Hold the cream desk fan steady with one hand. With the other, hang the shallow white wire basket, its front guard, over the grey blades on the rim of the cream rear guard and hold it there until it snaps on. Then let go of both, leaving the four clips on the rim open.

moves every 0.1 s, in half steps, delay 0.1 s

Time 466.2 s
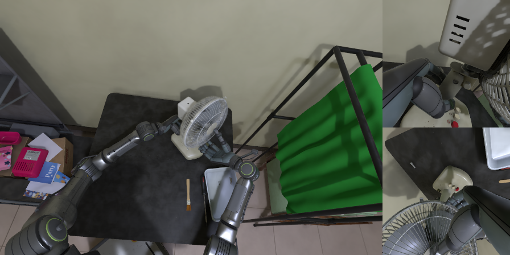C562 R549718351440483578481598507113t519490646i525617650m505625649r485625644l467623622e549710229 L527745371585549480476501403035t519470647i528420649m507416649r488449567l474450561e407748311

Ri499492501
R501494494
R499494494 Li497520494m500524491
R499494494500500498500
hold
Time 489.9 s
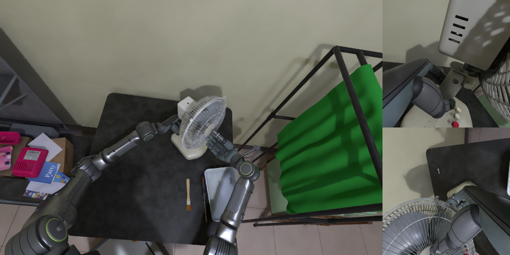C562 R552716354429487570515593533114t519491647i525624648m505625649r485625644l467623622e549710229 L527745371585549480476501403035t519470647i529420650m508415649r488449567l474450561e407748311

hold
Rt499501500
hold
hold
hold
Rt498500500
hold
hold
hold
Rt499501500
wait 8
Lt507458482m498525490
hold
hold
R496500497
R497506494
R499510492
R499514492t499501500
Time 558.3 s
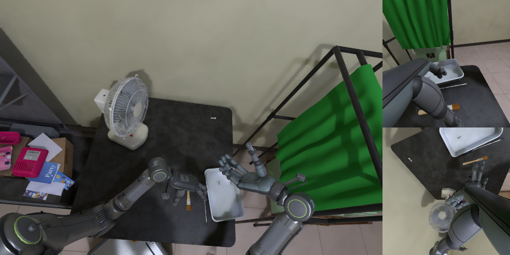C562 R561666311443482580471596500114t518487646i525625648m505625649r485625644l467623623e561694208 L529742279513589456402506483114t518513647i528376648m508376649r488452579l475453571e436736258

L533544470502512500500
L516530484
hold
L502504496500500500500
hold
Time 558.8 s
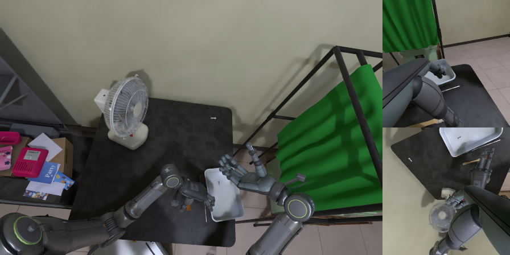C562 R561666311443482580471596500114t518487646i525625648m505625649r485625644l467623623e561694208 L536749273508589456400505493114t518513647i528376648m508376649r488452579l475453571e443736251

hold
hold
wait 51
L498502498
L498506498
L498512498
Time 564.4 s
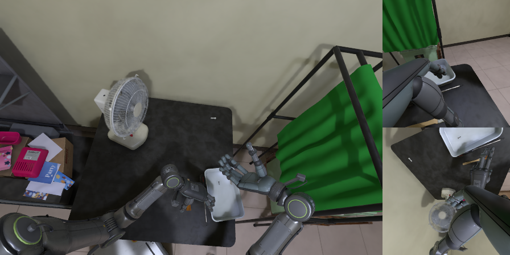C562 R561666311443482580471596500114t518487646i525625648m505625649r485625644l467623623e561694208 L536750272508589456400505493114t518513647i528376648m508376649r488452579l475453571e444736251

L498512498
L498514496
L498512496
L498514496
L498514496
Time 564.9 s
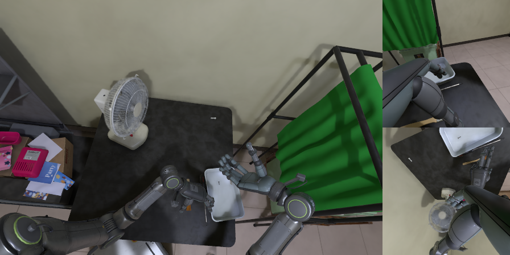C562 R561666311443482580471596500114t518487646i525625648m505625649r485625644l467623623e561694208 L536753272508589456400505493114t518513647i528376648m508376649r488452579l475453571e443736250

L496514497
L498514496
L498514496
L498514496
L496514497
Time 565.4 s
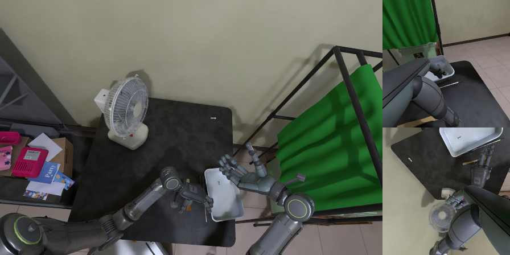C562 R561666311443482580471596500114t518487646i525625648m505625649r485625644l467623623e561694208 L536756272508589456400505493114t518513647i528376648m508376649r488452579l475453571e442736249

L496514497
L496514497
L498512496
L500512498
L500512498
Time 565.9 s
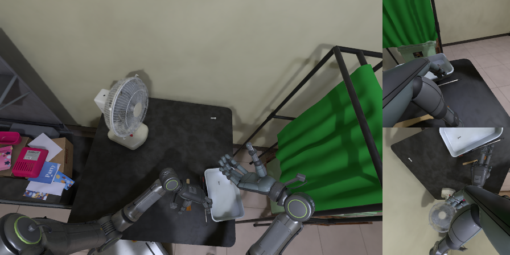C562 R561666311443482580471596500114t518487646i525625648m505625649r485625644l467623623e561694208 L535759271508589456400505493114t518513647i528376648m508376649r488452579l475453571e441737248

L500512500
L498512498
L498512500
L500512498
L500512498
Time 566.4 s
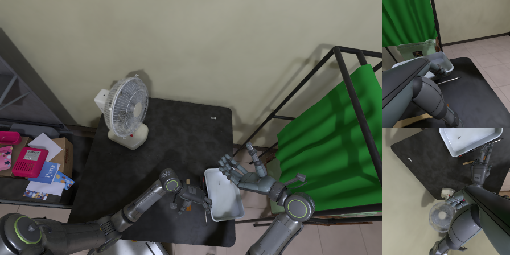C562 R561666311443482580471596500114t518487646i525625648m505625649r485625644l467623623e561694208 L535762271508589456400505493114t518513647i528376648m508376649r488452579l475453571e440737247

L500512498
L500512498
L500512500
L500512500
L498512500
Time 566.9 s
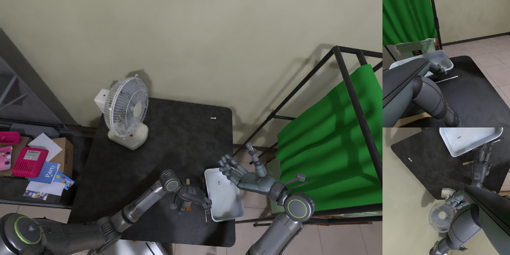C562 R561666311443482580471596500114t518487646i525625648m505625649r485625644l467623623e561694208 L536764271508589456400505493114t518513647i528376648m508376649r488452579l475453571e440737247

L498512498
L498514498
L500512498
L500510498
L500506498
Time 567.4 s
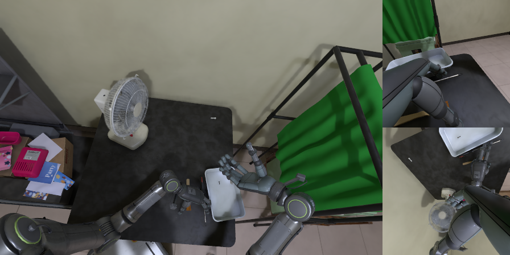C562 R561666311443482580471596500114t518487646i525625648m505625649r485625644l467623623e561694208 L535767271508589456400505493114t518513647i528376648m508376649r488452579l475453571e439737247

hold
hold
hold
hold
hold
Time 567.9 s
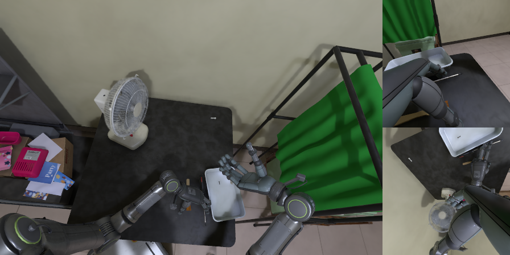C562 R561666311443482580471596500114t518487646i525625648m505625649r485625644l467623623e561694208 L536768271508589456400505493114t518513647i528376648m508376649r488452579l475453571e439737247

hold
L500498500
hold
hold
hold
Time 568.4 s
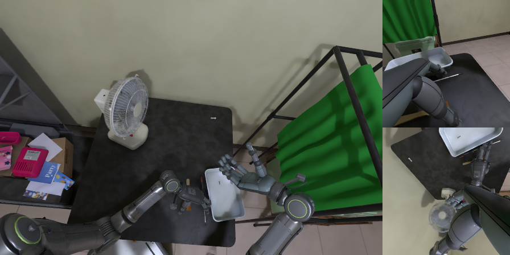C562 R561666311443482580471596500114t518487646i525625648m505625649r485625644l467623623e561694208 L536768271508589456400505493114t518513647i528376648m508376649r488452579l475453571e439737247

hold
hold
hold
hold
hold
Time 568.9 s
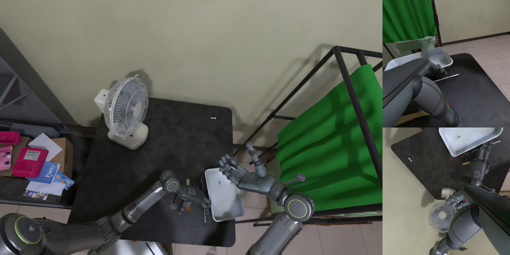C562 R561666311443482580471596500114t518487646i525625648m505625649r485625644l467623623e561694208 L536768271508589456400505493114t518513647i528376648m508376649r488452579l475453571e439737247

hold
hold
hold
hold
hold
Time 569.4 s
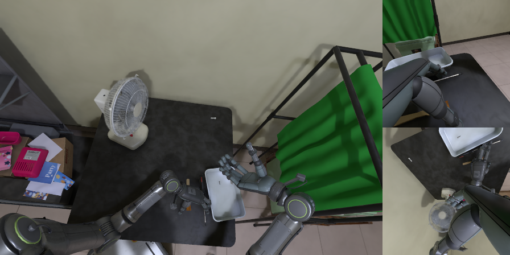C562 R561666311443482580471596500114t518487646i525625648m505625649r485625644l467623623e561694208 L536768271508589456400505493114t518513647i528376648m508376649r488452579l475453571e439737247

hold
hold
hold
hold
hold
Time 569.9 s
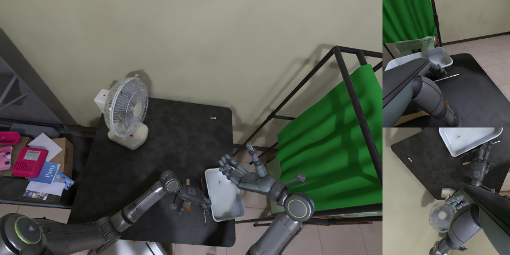C562 R561666311443482580471596500114t518487646i525625648m505625649r485625644l467623623e561694208 L536768271508589456400505493114t518513647i528376648m508376649r488452579l475453571e439737247

hold
hold
hold
hold
hold
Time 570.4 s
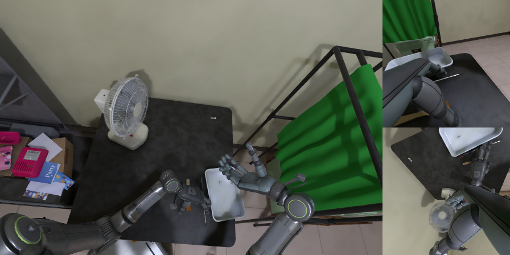C562 R561666311443482580471596500114t518487646i525625648m505625649r485625644l467623623e561694208 L536768271508589456400505493114t518513647i528376648m508376649r488452579l475453571e439737247

hold
hold
hold
hold
hold
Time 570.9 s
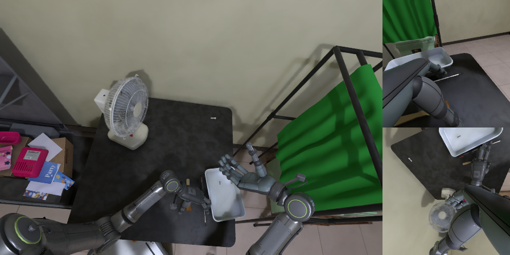C562 R561666311443482580471596500114t518487646i525625648m505625649r485625644l467623623e561694208 L536768271508589456400505493114t518513647i528376648m508376649r488452579l475453571e439737247

hold
hold
hold
hold
hold
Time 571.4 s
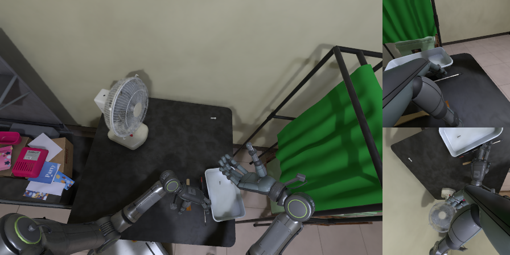C562 R561666311443482580471596500114t518487646i525625648m505625649r485625644l467623623e561694208 L536768271508589456400505493114t518513647i528376648m508376649r488452579l475453571e439737247

hold
hold
hold
hold
hold
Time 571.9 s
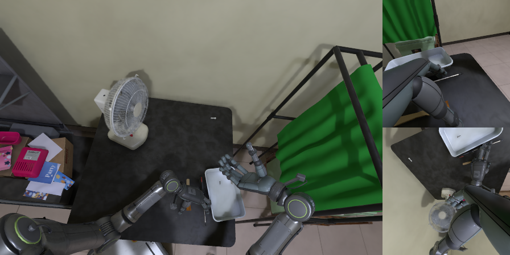C562 R561666311443482580471596500114t518487646i525625648m505625649r485625644l467623623e561694208 L536768271508589456400505493114t518513647i528376648m508376649r488452579l475453571e439737247

hold
hold
hold
hold
hold
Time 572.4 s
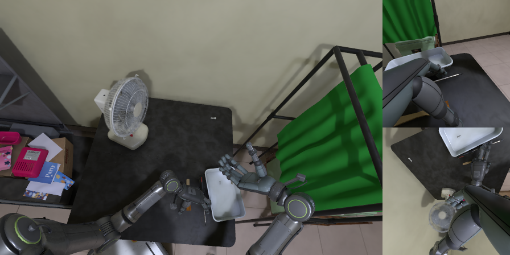C562 R561666311443482580471596500114t518487646i525625648m505625649r485625644l467623623e561694208 L536768271508589456400505493114t518513647i528376648m508376649r488452579l475453571e439737247

hold
hold
hold
hold
hold
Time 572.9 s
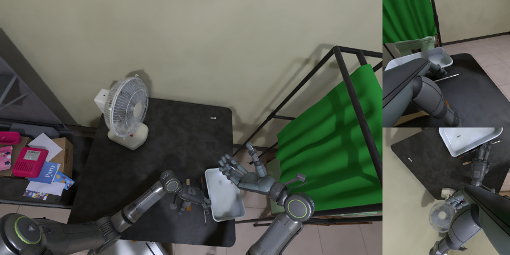C562 R561666311443482580471596500114t518487646i525625648m505625649r485625644l467623623e561694208 L536768271508589456400505493114t518513647i528376648m508376649r488452579l475453571e439737247

hold
hold
hold
hold
hold
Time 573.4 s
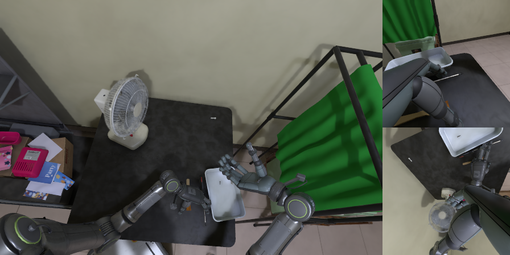C562 R561666311443482580471596500114t518487646i525625648m505625649r485625644l467623623e561694208 L536768271508589456400505493114t518513647i528376648m508376649r488452579l475453571e439737247

hold
hold
hold
hold
hold
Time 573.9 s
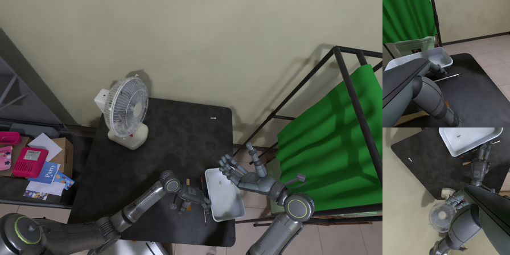C562 R561666311443482580471596500114t518487646i525625648m505625649r485625644l467623623e561694208 L536768271508589456400505493114t518513647i528376648m508376649r488452579l475453571e439737247

hold
hold
hold
hold
hold
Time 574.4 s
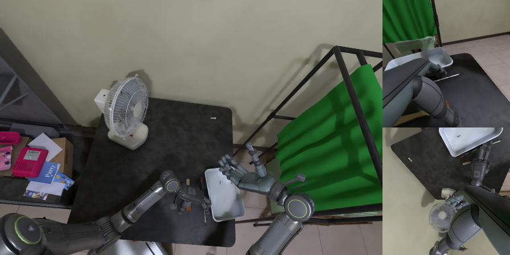C562 R561666311443482580471596500114t518487646i525625648m505625649r485625644l467623623e561694208 L536768271508589456400505493114t518513647i528376648m508376649r488452579l475453571e439737247

hold
hold
hold
hold
hold
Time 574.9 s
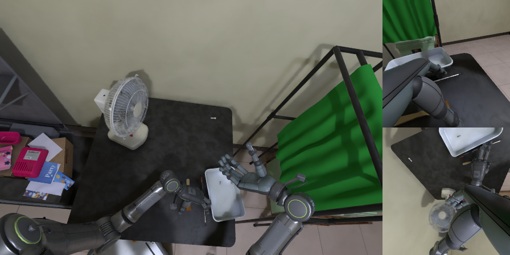C562 R561666311443482580471596500114t518487646i525625648m505625649r485625644l467623623e561694208 L536768271508589456400505493114t518513647i528376648m508376649r488452579l475453571e439737247

hold
hold
hold
hold
hold
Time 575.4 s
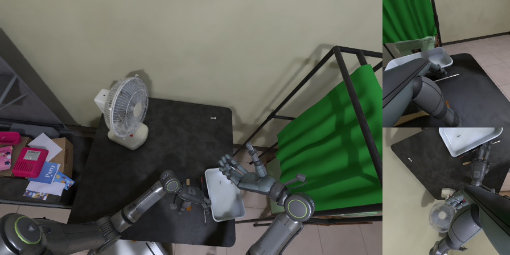C562 R561666311443482580471596500114t518487646i525625648m505625649r485625644l467623623e561694208 L536768271508589456400505493114t518513647i528376648m508376649r488452579l475453571e439737247

hold
hold
hold
hold
hold
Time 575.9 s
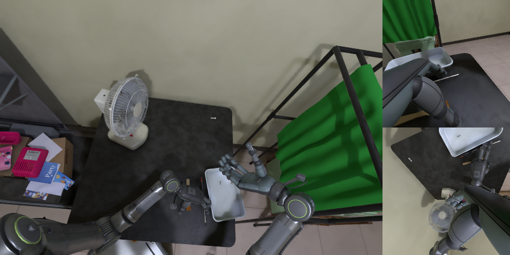C562 R561666311443482580471596500114t518487646i525625648m505625649r485625644l467623623e561694208 L536768271508589456400505493114t518513647i528376648m508376649r488452579l475453571e439737247

hold
hold
hold
hold
hold
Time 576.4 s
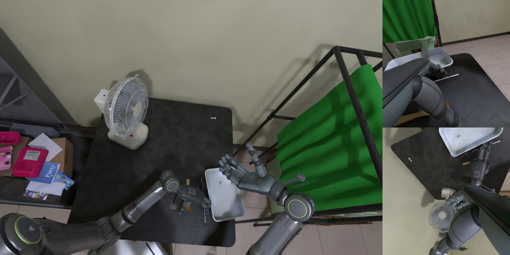C562 R561666311443482580471596500114t518487646i525625648m505625649r485625644l467623623e561694208 L536768271508589456400505493114t518513647i528376648m508376649r488452579l475453571e439737247

hold
L497500504
L493500509
L492500513
L490498515
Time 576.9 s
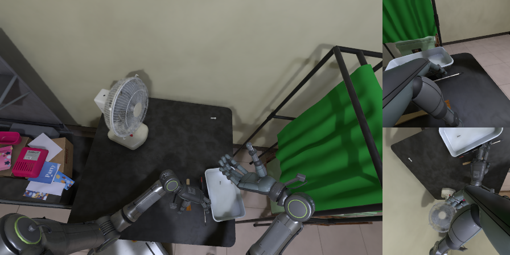C562 R561666311443482580471596500114t518487646i525625648m505625649r485625644l467623623e561694208 L535768272507589456400505493114t518513647i528376648m508376649r488452579l475453571e439737247

L490498517
L488498520
L489498522
L490498519
L490498519
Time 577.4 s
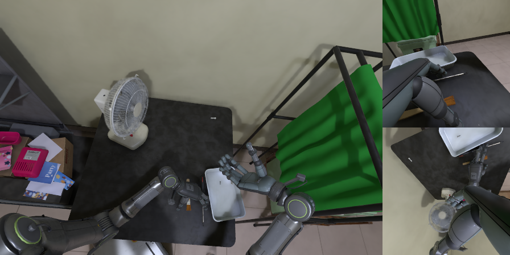C562 R561666311443482580471596500114t518487646i525625648m505625649r485625644l467623623e561694208 L533768276508589456400505493114t518513647i528376648m508376649r488452579l475453571e437737251

L488498520
L486498518
L484496516
L481498512
L479498509
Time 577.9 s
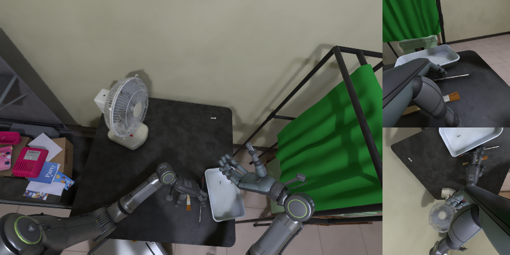C562 R561666311443482580471596500114t518487646i525625648m505625649r485625644l467623623e561694208 L531768280508589456400505493114t518513647i528376648m508375649r488452579l475453571e434737256

L478498505
L478498503
L480498500
L484498500
L492494499
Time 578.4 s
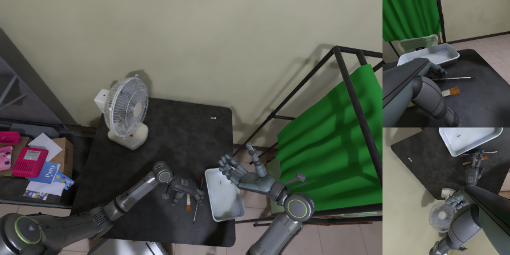C562 R561666311443482580471596500114t518487646i525625648m505625649r485625644l467623623e561694208 L527768281508589456400505493114t518513647i528376648m508375649r488452579l475453571e431738257

L498488500
L504472498
L503454496
L501428490
L494408485
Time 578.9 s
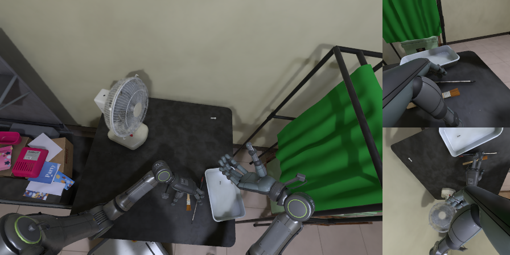C562 R561666311443482580471596500114t518487646i525625648m505625649r485625644l467623623e561694208 L527764281508589456400505493114t518513647i528376648m508375649r488452579l475453571e430737257

L486396482
L477394481
L476408485
L479428490
L485456494
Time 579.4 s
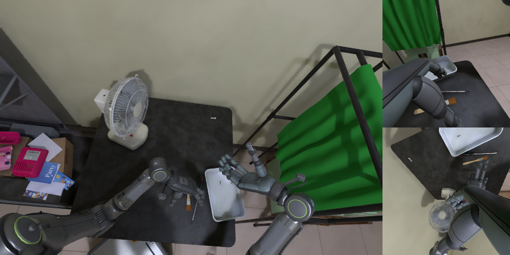C562 R561665311443482580471596500114t518487646i525625648m505625649r485625644l467623623e561694208 L524745278508590456400506493114t518513647i528376648m508375649r488452579l475453571e432737259

hold
hold
hold
hold
hold
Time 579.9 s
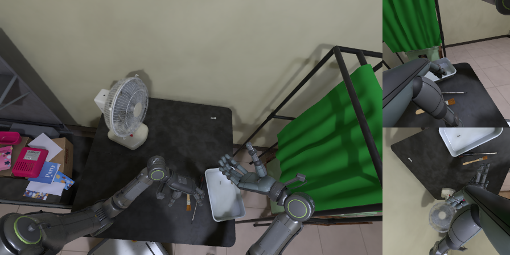C562 R561666311443482580471596500114t518487646i525625648m505625649r485625644l467623623e561694208 L522741278508589456400505493114t518513647i528376648m508375649r488452579l475453571e432737261

hold
hold
hold
hold
hold
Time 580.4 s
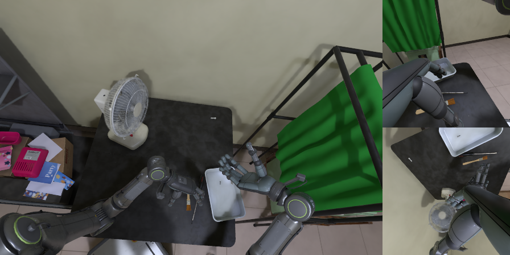C562 R561666311443482580471596500114t518487646i525625648m505625649r485625644l467623623e561694208 L522741278508589456400505493114t518513647i528376648m508375649r488452579l475453571e432737261

hold
hold
hold
hold
hold
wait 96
done
